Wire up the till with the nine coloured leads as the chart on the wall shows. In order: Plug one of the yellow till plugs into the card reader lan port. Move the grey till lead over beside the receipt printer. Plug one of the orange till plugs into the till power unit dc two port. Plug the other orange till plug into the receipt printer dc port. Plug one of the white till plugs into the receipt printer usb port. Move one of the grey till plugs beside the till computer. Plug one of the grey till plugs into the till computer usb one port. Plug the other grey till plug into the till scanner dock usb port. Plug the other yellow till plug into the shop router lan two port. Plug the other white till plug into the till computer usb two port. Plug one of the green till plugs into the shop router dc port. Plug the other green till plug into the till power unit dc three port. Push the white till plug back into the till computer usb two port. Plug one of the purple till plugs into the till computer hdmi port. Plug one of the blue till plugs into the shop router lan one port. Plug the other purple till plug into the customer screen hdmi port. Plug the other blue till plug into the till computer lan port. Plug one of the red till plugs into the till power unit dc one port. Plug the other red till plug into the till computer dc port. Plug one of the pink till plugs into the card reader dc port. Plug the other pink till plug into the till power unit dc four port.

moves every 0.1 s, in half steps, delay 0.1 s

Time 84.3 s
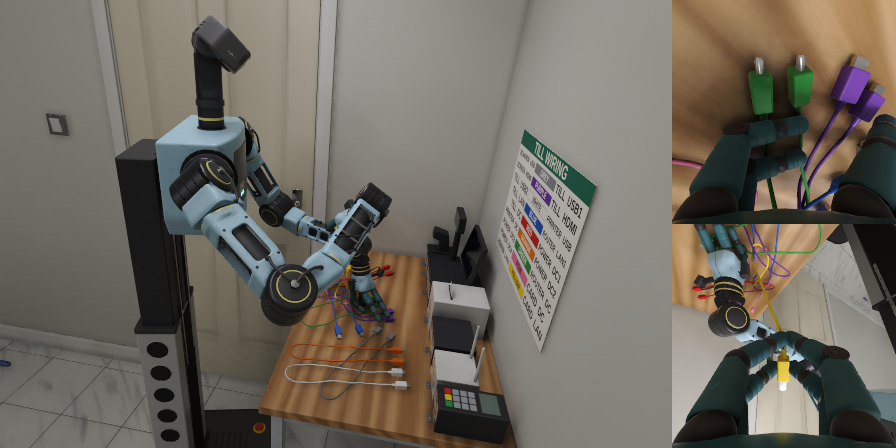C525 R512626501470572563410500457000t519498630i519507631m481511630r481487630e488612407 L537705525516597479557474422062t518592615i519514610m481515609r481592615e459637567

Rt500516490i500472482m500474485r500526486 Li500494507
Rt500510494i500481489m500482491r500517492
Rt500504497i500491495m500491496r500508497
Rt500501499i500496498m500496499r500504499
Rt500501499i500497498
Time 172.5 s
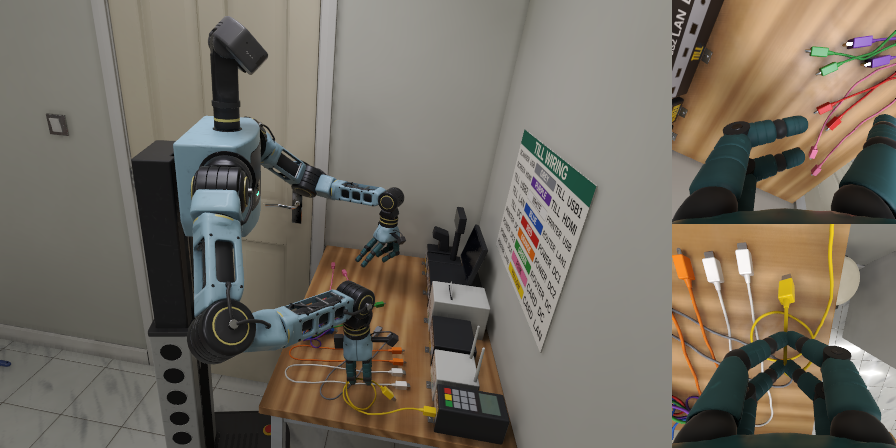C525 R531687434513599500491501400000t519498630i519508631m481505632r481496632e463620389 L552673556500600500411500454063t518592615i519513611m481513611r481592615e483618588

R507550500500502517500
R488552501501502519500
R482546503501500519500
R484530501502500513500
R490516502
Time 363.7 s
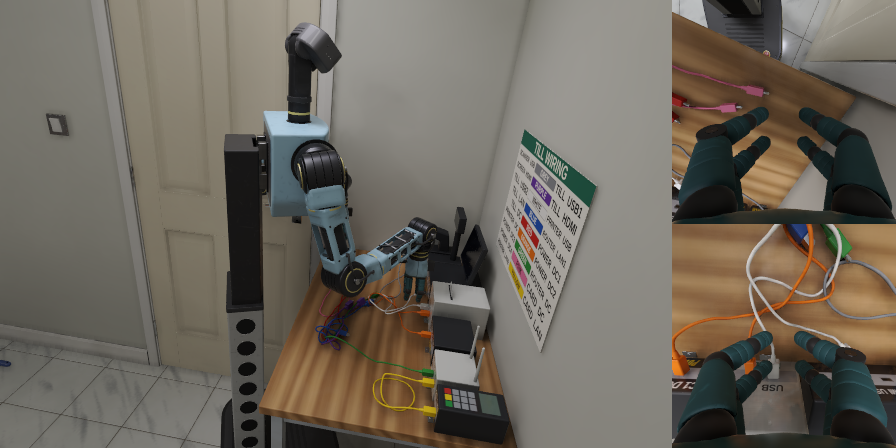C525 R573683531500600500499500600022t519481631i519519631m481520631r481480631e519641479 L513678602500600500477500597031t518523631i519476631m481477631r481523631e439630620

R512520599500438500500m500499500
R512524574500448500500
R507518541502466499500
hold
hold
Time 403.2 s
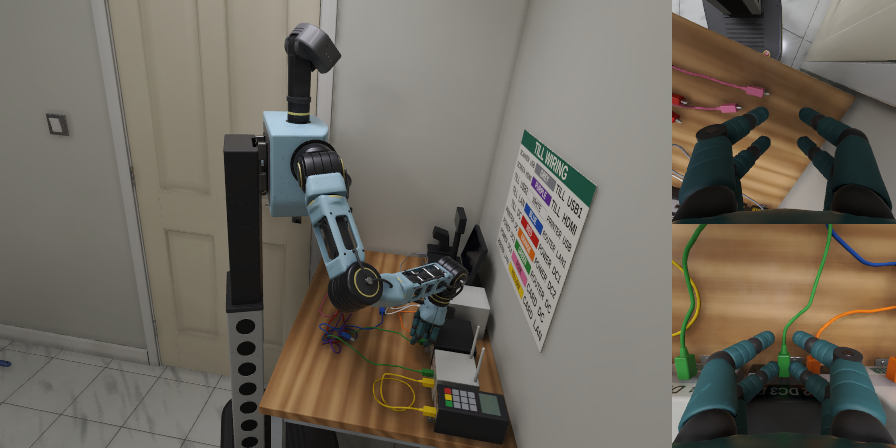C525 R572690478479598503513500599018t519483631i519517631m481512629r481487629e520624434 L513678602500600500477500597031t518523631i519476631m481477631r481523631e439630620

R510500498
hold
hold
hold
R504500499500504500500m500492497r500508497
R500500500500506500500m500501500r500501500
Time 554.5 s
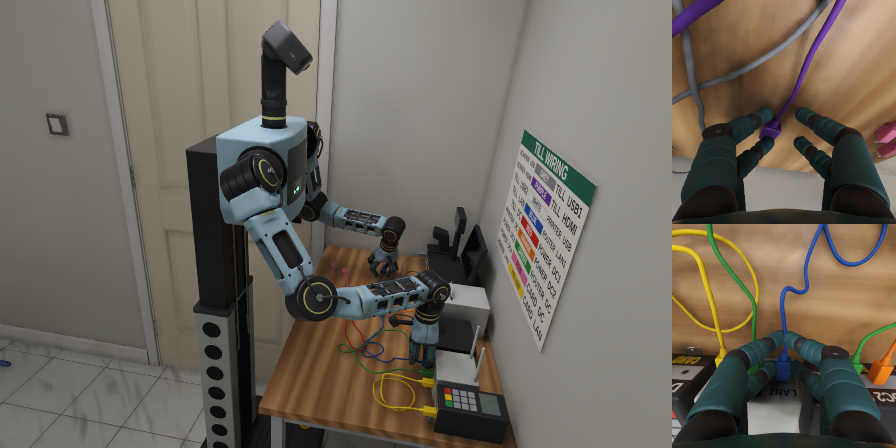C525 R568691457501600499509501600000t519496631i519505631m481513631r481486630e498628429 L554697580494593536401500483021t518519631i519481631m481481631r481519631e488641590

Lt500481496i500515496
Li500512496
hold
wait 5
Lm500489500r500509500
hold
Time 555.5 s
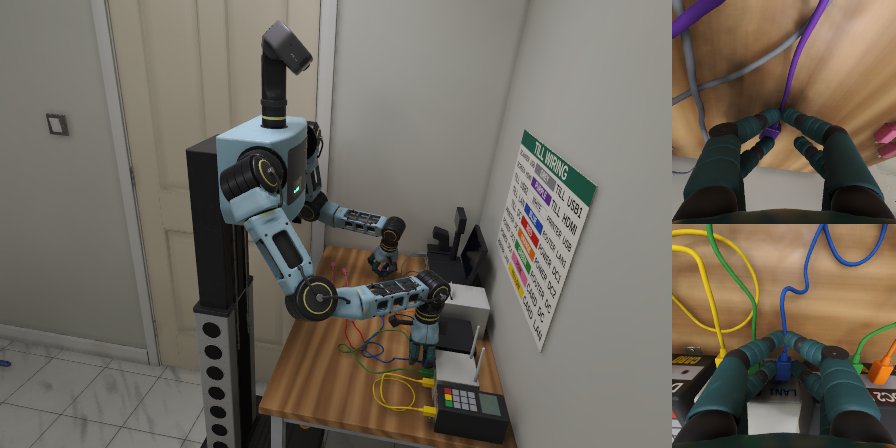C525 R568691457501600499509501600000t519496631i519505631m481513631r481486630e498628429 L554697580494593536401501483000t519504629i519489630m481481631r481521631e488641590

hold
Lm500489499
Lm500488499
L503502501m500496500
Lm500503501
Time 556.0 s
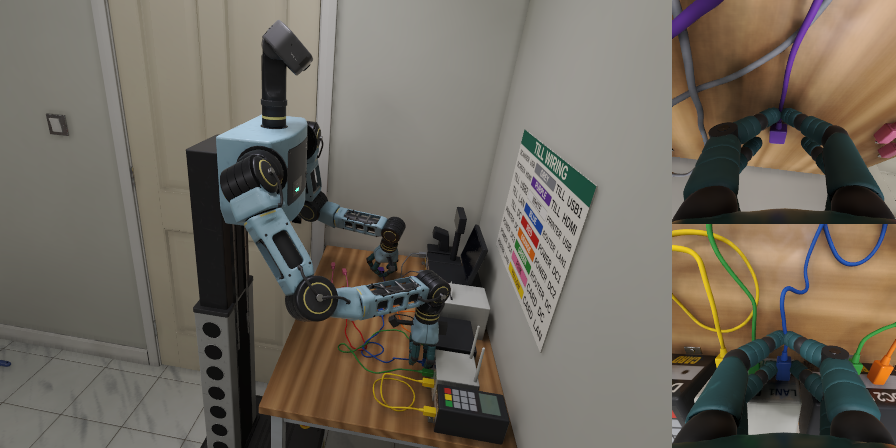C525 R568691457501600499509501600000t519496631i519505631m481513631r481486630e498628429 L554697580494593536401500483000t519504629i519489629m481465630r481528631e488641590

Lm500506501
hold
hold
L502502503486500497500
L501502504471500496500m500501500
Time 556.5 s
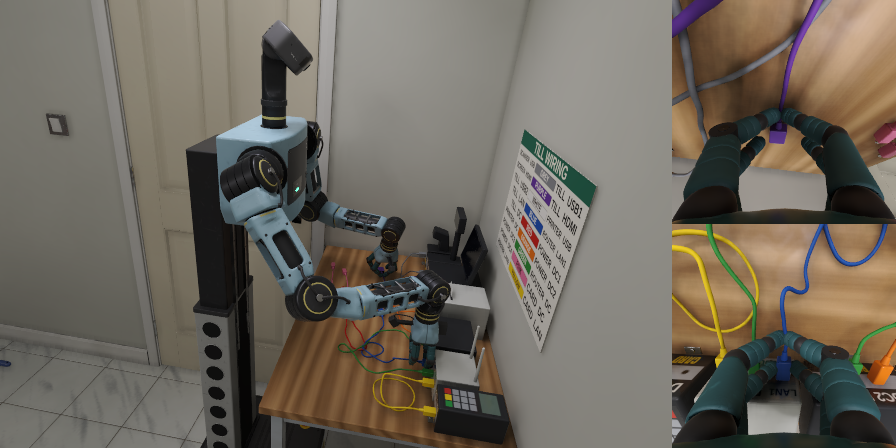C525 R568691457501600499509501600000t519496631i519505631m481513631r481486630e498628429 L554697580495594533401500483000t519504629i519489629m481471631r481528631e488641590

L502504506459502494500
L503506508457504494500
L503508508458506492500
L505506507462506495500
L503504505473506497500
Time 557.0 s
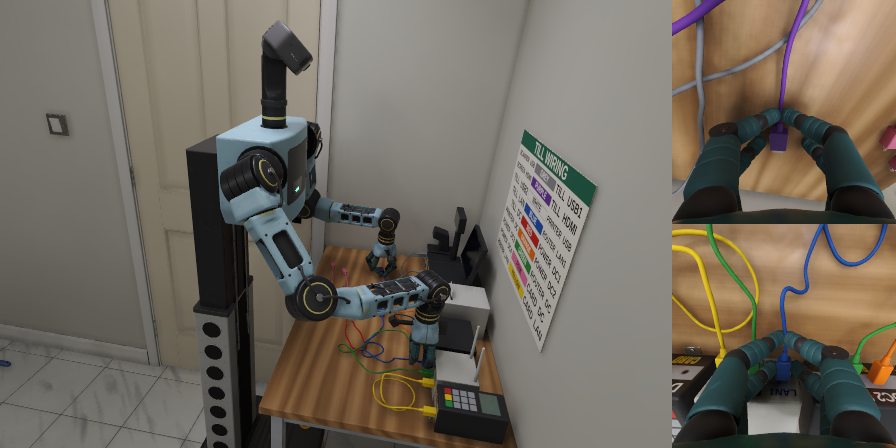C525 R568691457501600499509501600000t519496631i519505631m481513631r481486630e498628429 L554698580499600507401500486000t519504629i519489629m481471631r481528631e481640595

hold
L503502501
hold
hold
Lm500509501r500491501
Lm500517496r500483496
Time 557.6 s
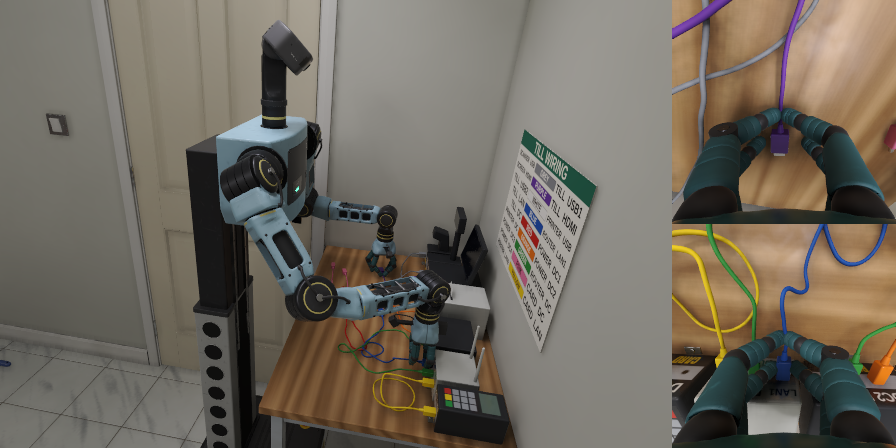C525 R568691457501600499509501600000t519496631i519505631m481513631r481486630e498628429 L554698580500600501401500488000t519504629i519489629m481472631r481528631e480639596

Lm500517496r500483496
Lm500516495r500484495
Lm500516494r500484494
Lr500484493
hold
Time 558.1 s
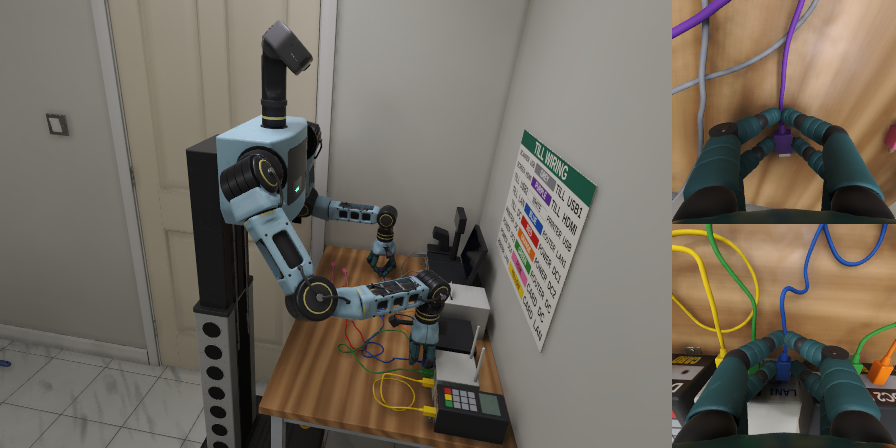C525 R568691457501600499509501600000t519496631i519505631m481513631r481486630e498628429 L554698580500600501401500488000t519504629i519489629m481483629r481516629e480639596

hold
Lm500516493
Lr500485494
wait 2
Le496504488
Le492512464
Le491518441
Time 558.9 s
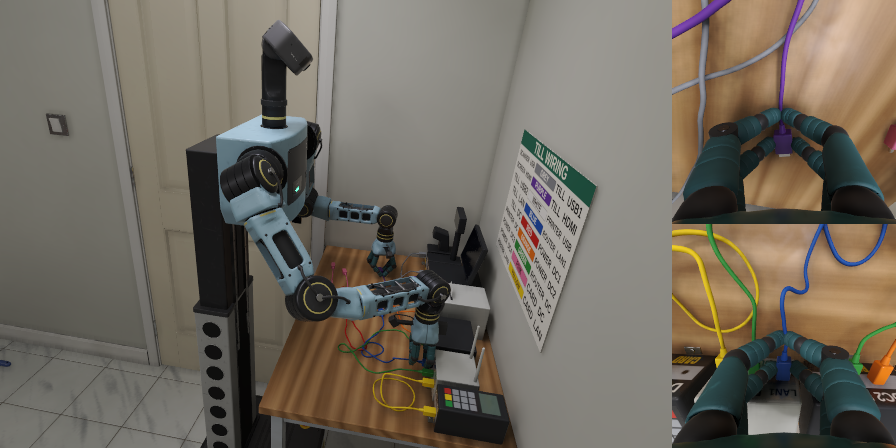C525 R568691457501600499509501600000t519496631i519505631m481513631r481486630e498628429 L554698580500600501401500488000t519504629i519490629m481484629r481515629e480640594

Le490520426
Le494516439
hold
hold
hold
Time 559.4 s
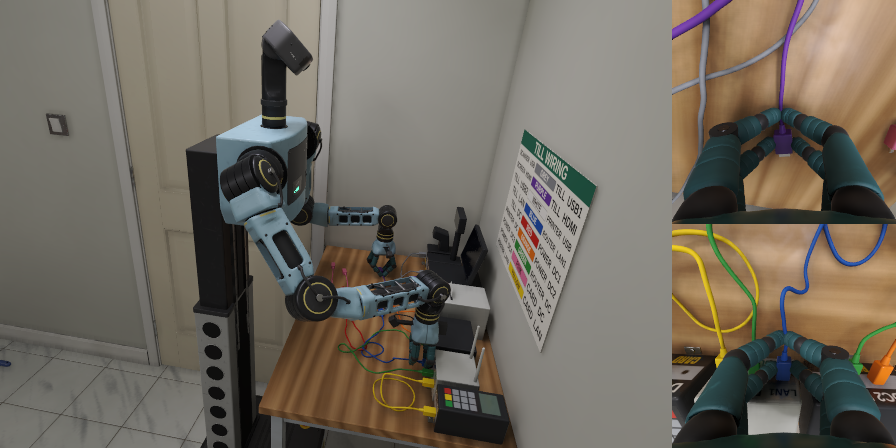C525 R568691457501600499509501600000t519496631i519505631m481513631r481486630e498628429 L554698580500600500401500488000t519504629i519490629m481484629r481515629e479643583

hold
L503478498501500494500
L503454498500502490500
L505426497501506484500
L507410495502508482500
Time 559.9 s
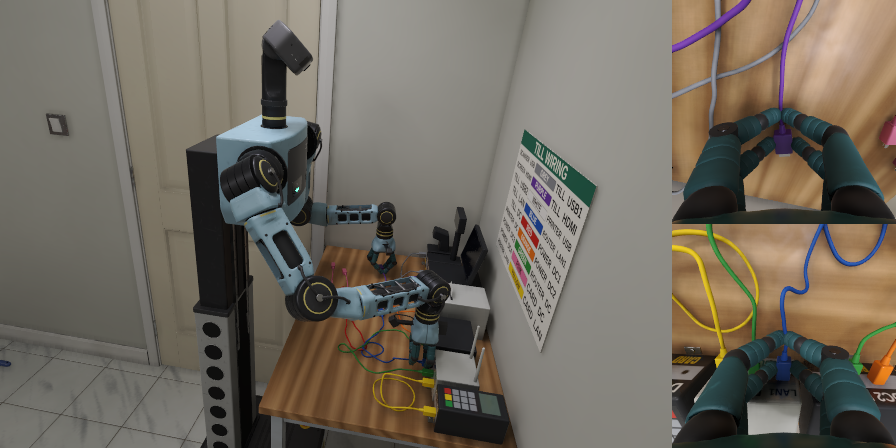C525 R568691457501600499509501600000t519496631i519505631m481513631r481486630e498628429 L555692580505600501401505489000t519504629i519490629m481484629r481515629e476643584

L510398493501512477500
L514398493502514474500
L515408494500516476500
L517424496501514480500
L512452496501510487500
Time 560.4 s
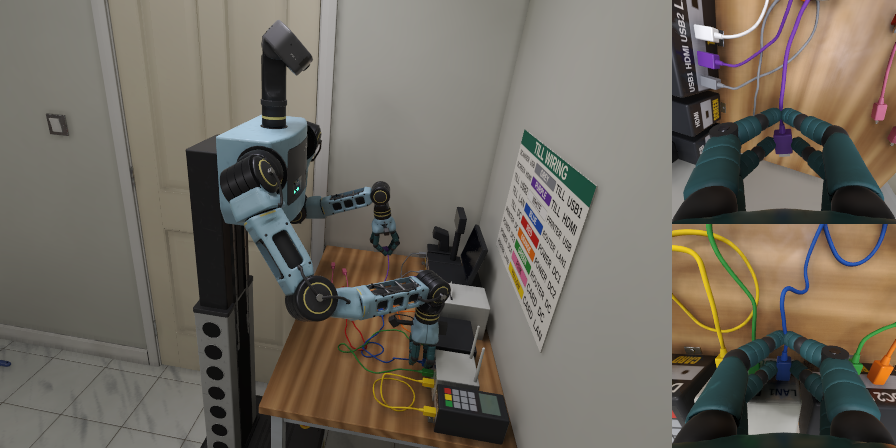C525 R568691457501600499509501600000t519496631i519505631m481513631r481486630e498628429 L557672579522598500402522498000t518504629i519490629m481484629r481515629e473642587

L509476499
hold
hold
hold
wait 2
L511502509501512504500
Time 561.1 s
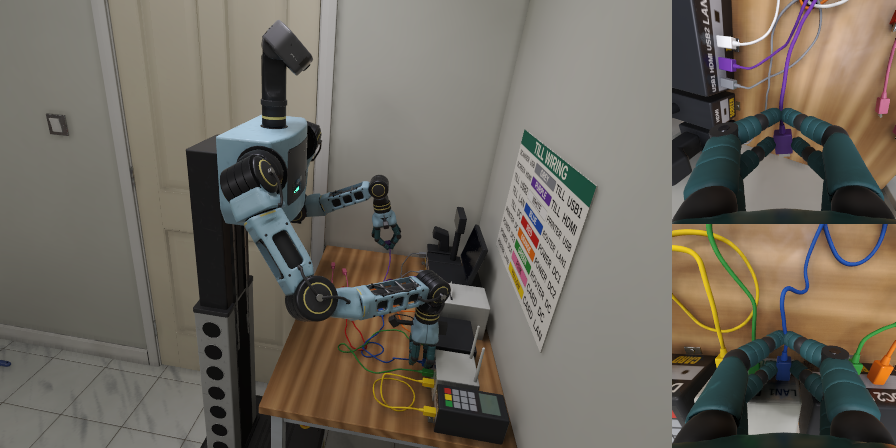C525 R568691457501600499509501600000t519496631i519505631m481513631r481486630e498628429 L558669579525597500403525500000t518504629i519490629m481484629r481515629e473642587

L521504520502524506500
L528506529504536509500
L532506532505540511500
L531506534508542512500
L533506533507542510500
